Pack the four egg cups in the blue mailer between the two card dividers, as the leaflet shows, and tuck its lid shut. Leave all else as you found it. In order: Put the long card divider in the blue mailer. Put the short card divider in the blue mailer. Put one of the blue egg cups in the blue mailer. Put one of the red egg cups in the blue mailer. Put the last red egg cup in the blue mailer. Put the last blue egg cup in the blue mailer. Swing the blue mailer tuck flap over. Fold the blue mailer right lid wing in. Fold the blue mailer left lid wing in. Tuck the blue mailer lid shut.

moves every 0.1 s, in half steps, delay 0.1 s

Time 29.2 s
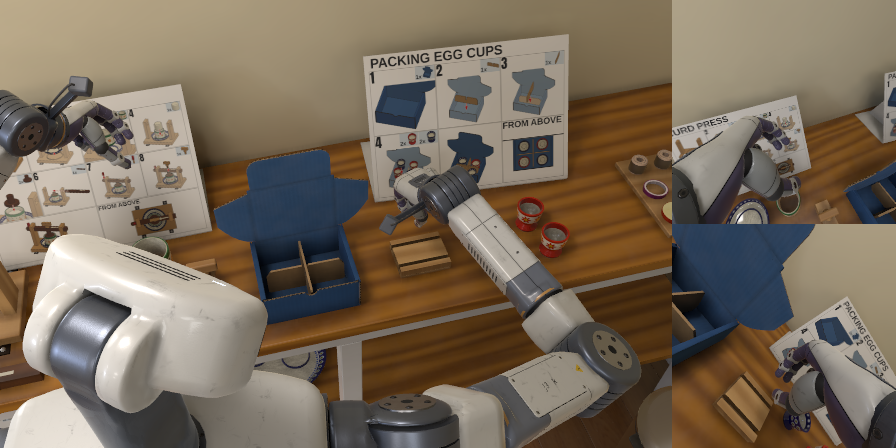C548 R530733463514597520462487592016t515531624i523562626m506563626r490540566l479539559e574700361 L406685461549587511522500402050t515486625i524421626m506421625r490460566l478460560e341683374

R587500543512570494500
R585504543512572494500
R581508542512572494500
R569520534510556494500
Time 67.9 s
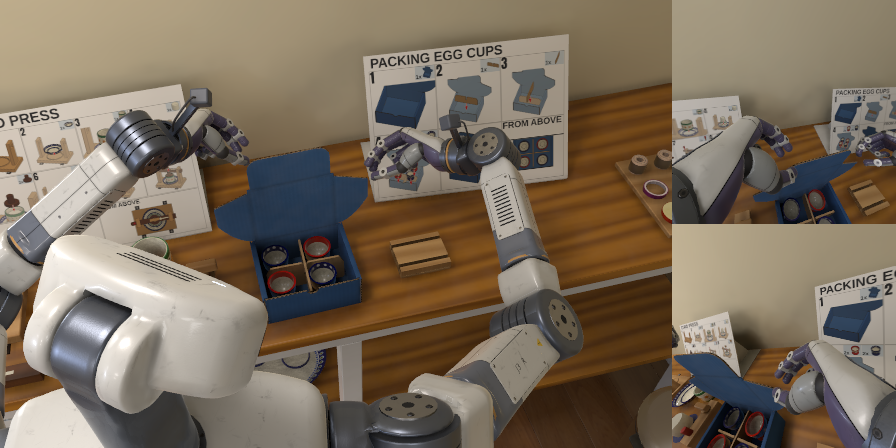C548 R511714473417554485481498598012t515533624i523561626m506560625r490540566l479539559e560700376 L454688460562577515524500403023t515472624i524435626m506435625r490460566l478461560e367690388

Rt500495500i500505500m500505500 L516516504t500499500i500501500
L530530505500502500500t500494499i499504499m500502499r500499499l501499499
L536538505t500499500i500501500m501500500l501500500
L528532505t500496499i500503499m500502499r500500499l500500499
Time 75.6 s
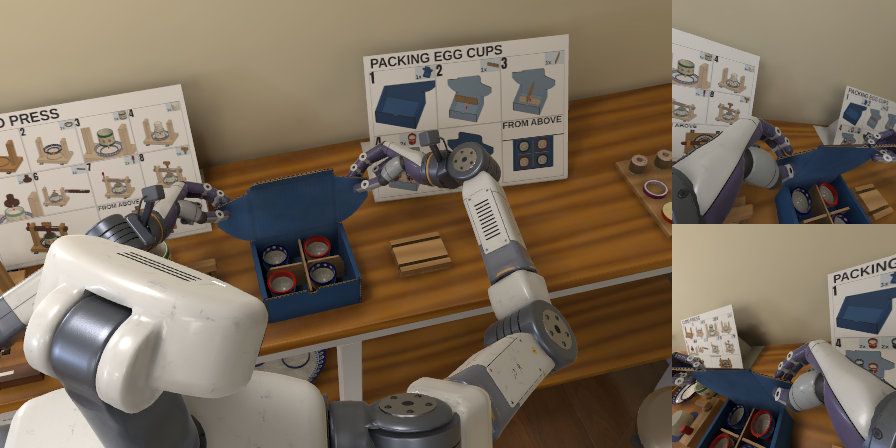C548 R502719471418554485480497598008t515536625i523559625m506559626r490540566l478539560e558705374 L442719457581554524526504404009t515465624i524440625m506442625r490460566l479461559e348707367

Rt500505500i500495500m500494500 Lt500496500i500505500m500505500
Rt500505500i500495500m500494500 Lt500496500i500505500m500506500
Rt500502499i500495500m500499499 Lt500496500i500505500m500502500
Rt501513495i499496498m500495496r500500499l501500499 Lt500499500i500503500
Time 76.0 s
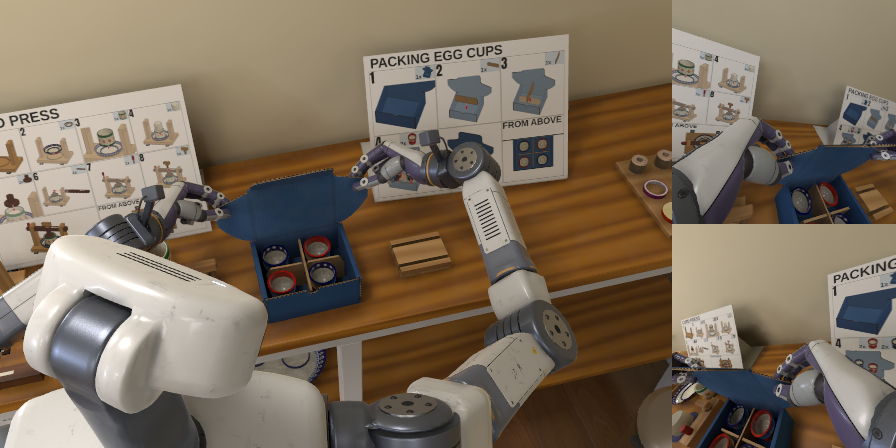C548 R503719471417554485480496598000t515539625i524554626m506554627r490540566l478539560e558705374 L442719457581554524526504404001t515462625i524445626m507446626r490460566l479461559e348707367

Rt503524490i498492496m499490494r500500497l501500497 Lt501489496i499504498m499506497r500500499l500500499
Rt504531485i497488493m499486492 Lt502478491i498509496m499511494r500500497l501500497
R502500498500502500500t504529486r500500497l501500497 L502500498500496500500t503472486i497512494m499514492
R504500488500520500500r500500497l501500498e533504467 L506502488498480500500t503474487r500500497l501499497
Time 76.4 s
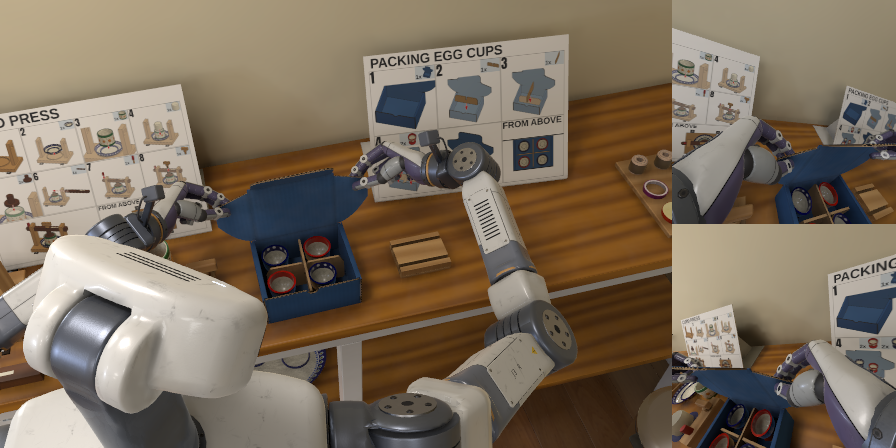C548 R502719471418554485480497598000t515542624i524554625m508554625r490540563l479539557e558705374 L442719457581554524526504404000t515460624i524447625m507447626r490460564l479461557e348707367

R505500476498538500500l501500498e558504438 L509502476498464500500t503473487i496513494m497515492r500500497
R505500468498546502500r500500497l500500498e564498430 L513500470500456498500l500500498e550558486
R501502470498546504500 L515502474500454498500r500500497l500500498e558556490
R497502474498544504500t503527487i497489495m496485492r500501497l500500498 L513504478500454496500e566550496
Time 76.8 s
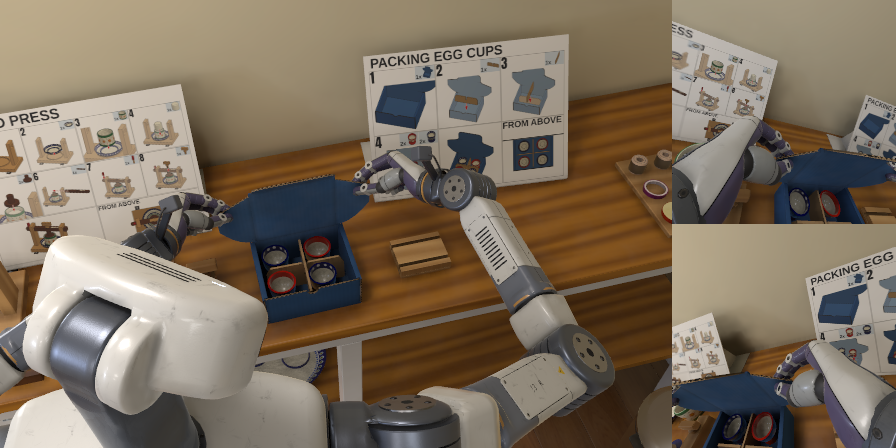C548 R503720467416554506506498600000t515542624i524553624m509555625r490540560l479539554e568705364 L444719453572554543549503413000t514459624i522448625m504446626r490460561l479460555e354716364

R493502472498542504500 L515506480498454496500i499512495m501516491r500499497l500499498
R487502470496542506500e499536460 L521506479498456494500
R483504471496542506500t505526488m497483491r500501498l500501499e465578461 L525506479500456492500
R479504473496546508500e433606462 L529506481500454492500t506474488i497511495m499518490r500499499l500499498
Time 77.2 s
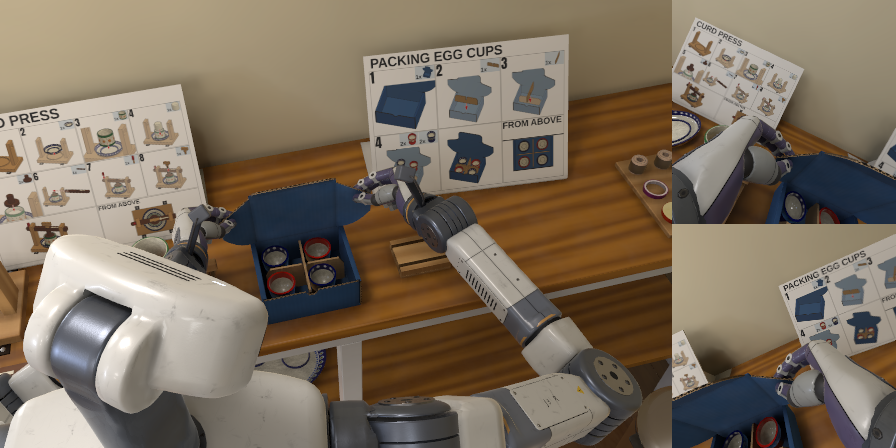C548 R503719463420553528532499595000t514543624i524553625m507556626r490541558l479539553e574706354 L445719450559552562572501431000t513459624i523448625m505446626r490459558l478459553e368725364

R473508471496556510500e397624463 L535506481500446490500
R471510469494564514500t505526488i497487495r499501499l500501499e373620470 L543506483502440488500
R475508475496558514500e381590482 L540506487504458492500m497516491r499499499
R479506483496544512500 L528506493
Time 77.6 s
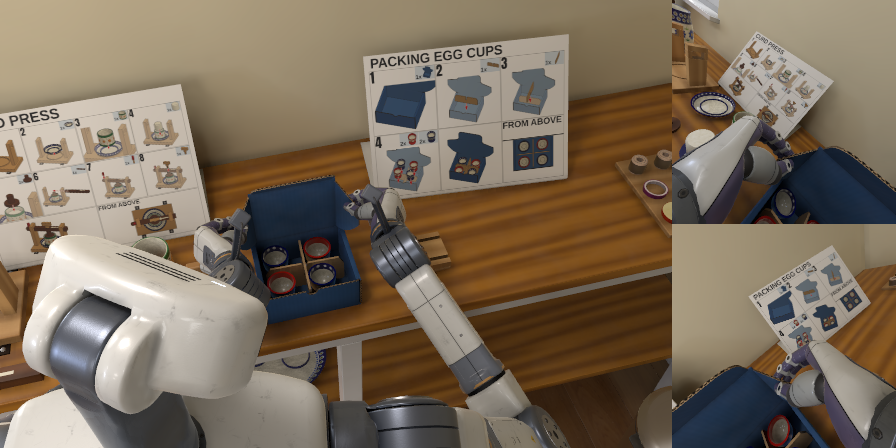C548 R499720457436548560570505571000t515542624i524554625m507554625r490542556l478541551e556729347 L451720446532548582594495467000t515459624i522447625m508447625r490459557l478458551e390731364

R486504492496524506500t505528487r500501500l500501500 L514504498
hold
R496504500
hold
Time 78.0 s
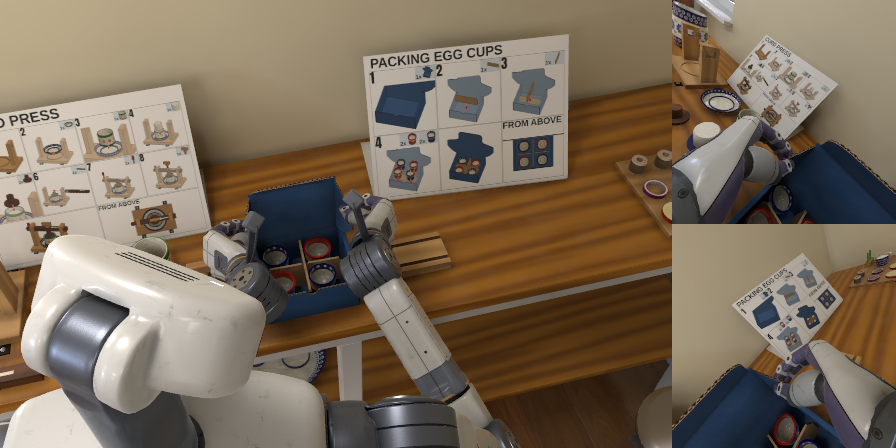C548 R498720456444546569580508560000t515541624i525554625m507554625r490543556l478542551e544736345 L453720445529547583595495470000t516460624i522447625m508447625r490458556l478458551e396731365

hold
hold
R492504498498510504500 L512506496500512508500t501486495i499506498m498508497
R486504494496522506500 L520508489500522516500t500499500i500500501m500501500
R480506491498532508500 L523512483501524520500t500502500i500498500m500498500
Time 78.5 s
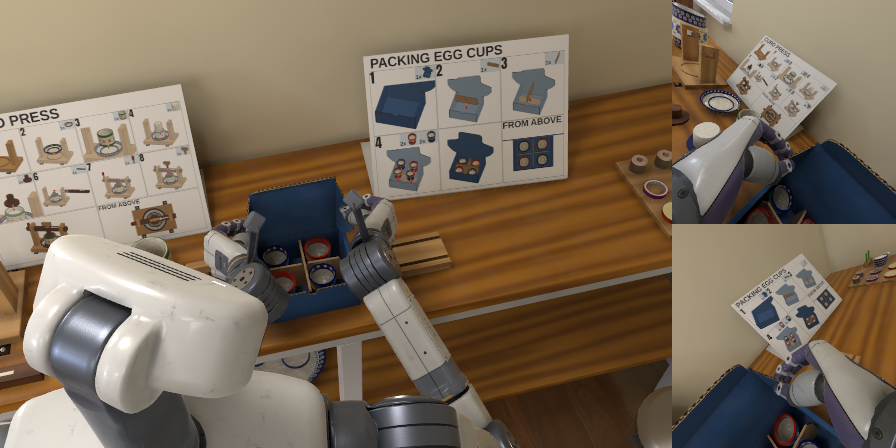C548 R498720455445545570581509558000t515541624i525553625m507554625r490543556l478542551e542737345 L454720445530547583595497468000t516460624i523447625m508447625r490458556l478458551e396731365

R476506489500538508500e418524503 L527514481503522520500t499503499i500496499m501496499
R480508489502526506500 L528514485502514514500t498509499i500493498m500489498r500501502l500501501
R486508490504510504500 L524512489504506506500t498509499i500494498m500489499r501503503l501502505
R494512488504502504500 L518512489506504502500i500497498m498493500r500501506l500501504
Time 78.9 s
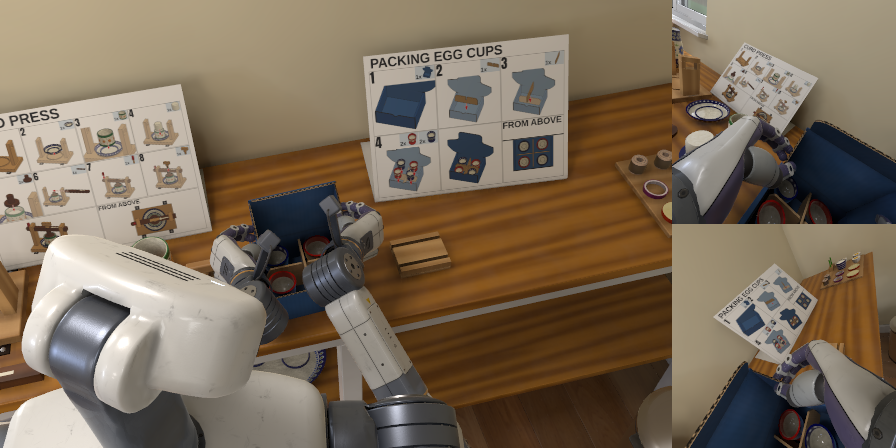C548 R494721453460542582592512538000t515541625i525553625m507554625r490543556l478542551e529742345 L458722442534550580589510456012t516466624i523436626m508441625r490458557l478459551e393731364

R497516482504500504500 L512516484506502502500t500502500m498499501r500500504l501502504e494504494
R499520478506498502500 L505520480506502502500t500499500r500501503l501501504
R501526476506498502500 L505522478508502502500i500503500r500500502l501501504
R503532476506498502500 L505526476508500502500i500504500r500500502
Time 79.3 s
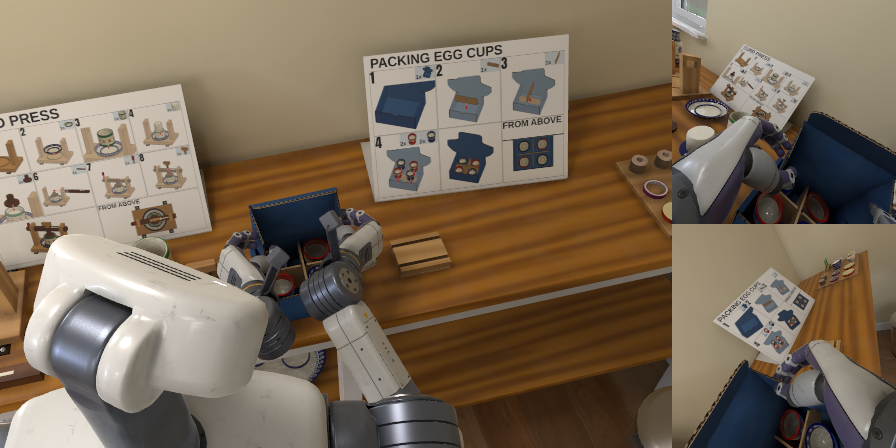C548 R495723450460537584592512538000t516541625i525553625m507554625r490543556l478542551e529743339 L460725438534547582589513456024t515472624i524431625m506435625r490460562l479461557e392732363

R505534478506500502500 L505528478508500502500i500505500r500500502
R505536480506500502500 L501530480508500502500i500505500r500500502
R505538482508498504500 L497530482508502502500i500505500
R510542484508494502500e527498457 L493530482508502502500i500505500
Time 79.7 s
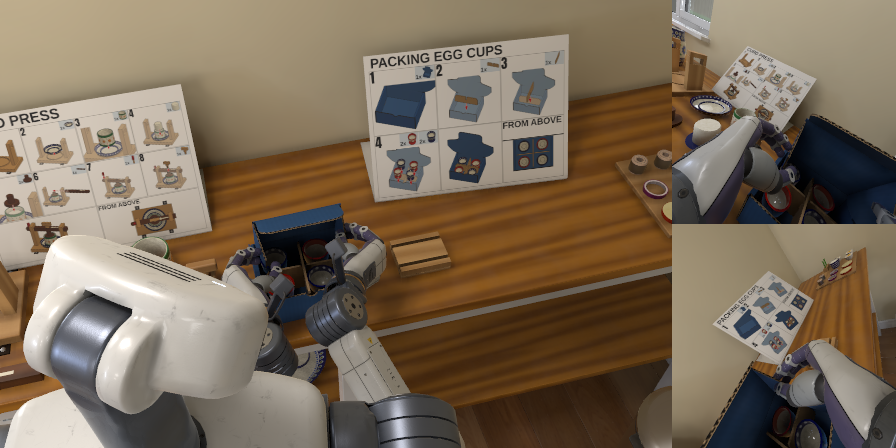C548 R496727446460530587592510539000t516541625i525553625m508554625r490543556l478542551e531745330 L461730434533542584589517457022t515471624i524433625m506435625r490460565l479461559e391735359

R512544488508490500500 L494532484508500502500
R510544492508488498500t505529486i496489495 L496532488508500502500i499503499e490504490
R508544492506490498500 L498532490508500502500
R506542494 L498520496
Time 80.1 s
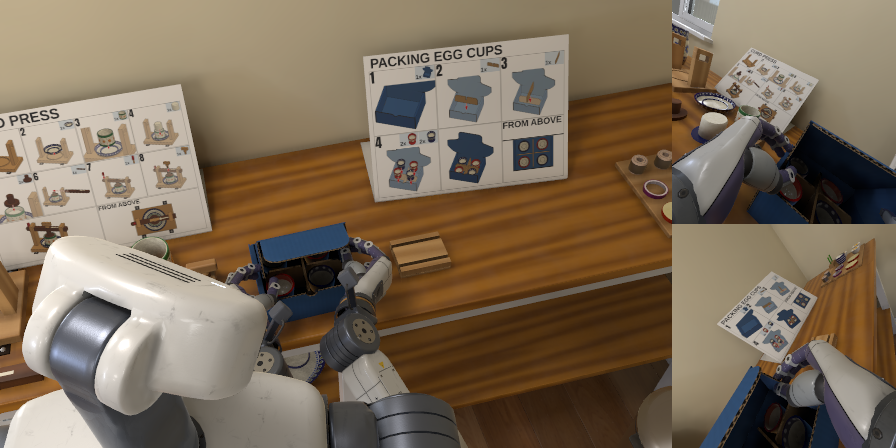C548 R498733442454522586589507546000t516541625i524553625m508554625r490543556l478542551e536744321 L460737430533537587588520457020t515471624i524436626m506435625r490460566l479461559e388737355

R504538498 L500510498
R502528500496500500500 Li500499501
R502518502 L500502502i500498501
hold
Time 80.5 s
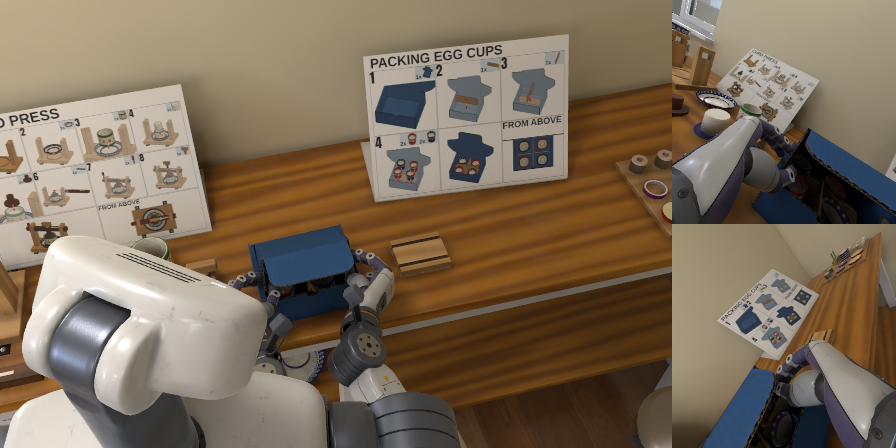C548 R498738441452520585588505548000t516541625i523553625m508554625r490543556l478542551e537744317 L459739429533535588588522458020t515471624i523437625m506435625r490460566l479461559e388737354

hold
hold
hold
R500500502500500500500
hold
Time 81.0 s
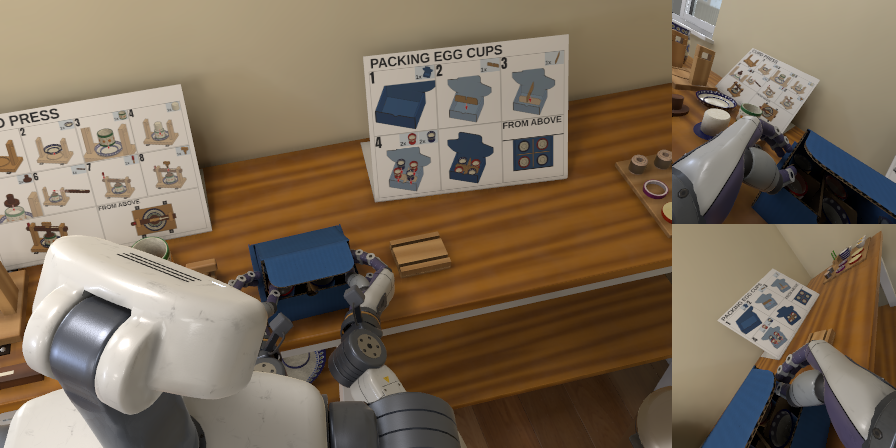C548 R498738441452520585587505548000t516541625i523553625m508554625r490543556l478542551e537744317 L459739429533535588588522458021t515471624i523436626m506435625r490460566l479461559e388737354

hold
hold
R500500500500500500500i498490496
hold
hold
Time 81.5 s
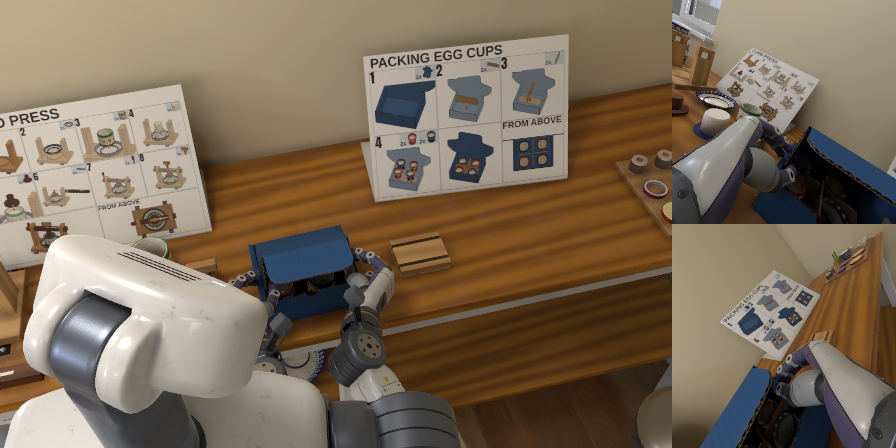C548 R498737441452518586587505548000t516541625i523553625m507554625r490543556l478542551e536744316 L459739430533535587588522458021t515471624i523436626m506435625r490460566l479461559e388737354

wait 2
Rt502515494i499495498m498492496
Rt500501500i500500501m500499500
Rt500498500i500502500m500502500
Rt500496500i500504500m501504500
Rt500492499i501510500m500508499r500499502l500499501
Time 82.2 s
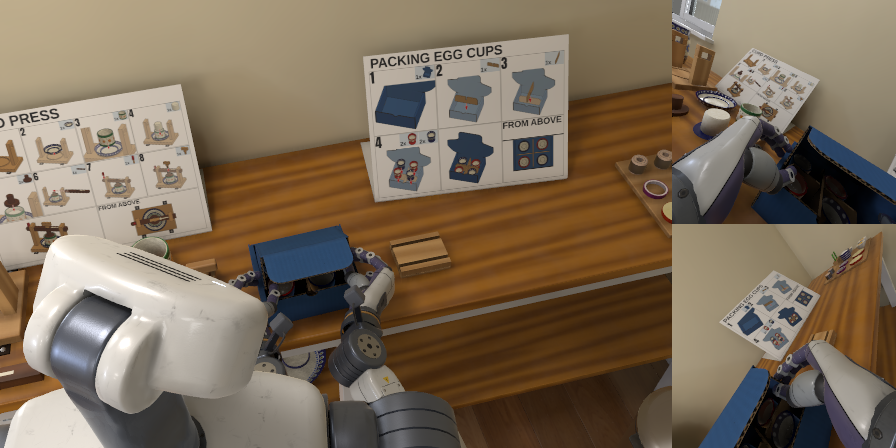C548 R498737441452518586587505548002t516538625i524555625m507556626r490543556l478542551e536744316 L459739430533535587588522458021t515471624i523436626m506435625r490460566l479461559e388737354

Rt499493499i500508500r500500504l501498505
Rt499496500i500503500m499503500r500499504l500499503
Rr500497504l501498503
R508498492496500500500r500498504l501498503 L496496488
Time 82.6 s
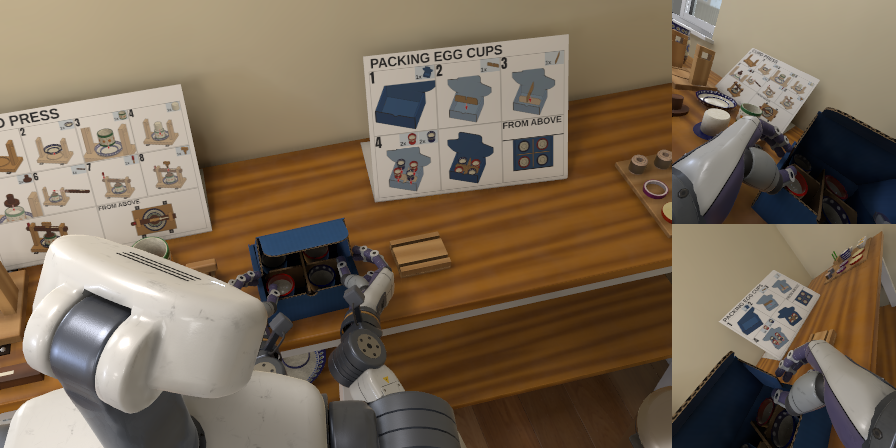C548 R498737441452519586587505548016t515532624i524562625m507562625r490542560l478540555e536744316 L459739430533535587588522458021t515471624i523435626m506435625r490460566l479461559e388737354

R517496475494502500500i500499500r500499505 L487488468i501500500
R527482473494496492500 L475474465496506504500
R532460485495486478500l500500501e586462511 L459460483492518506500
R534442505497476464500l500500501e621438542 L448450514486532508500
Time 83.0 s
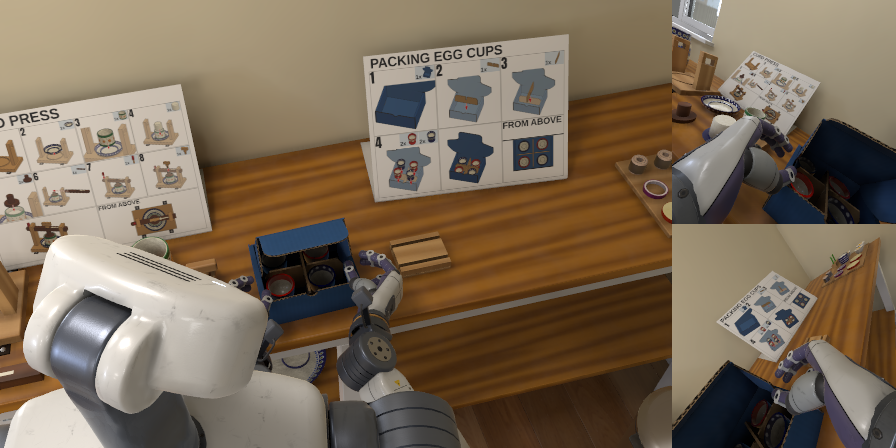C548 R502735437451524584587503550015t515532625i524561625m507562625r490540565l479538558e541742314 L456736424536538586586522454021t515471624i524436626m506435625r490460566l479461559e384738352

R535432523495468454500 L441446538480540513500e381438532
R527424535494464450500l500501501 L442448552478546515500e377420538
R511422538494462448500 L448456564476548515500e387408536
R495424540494462446500 L456468575476548515500e405402535
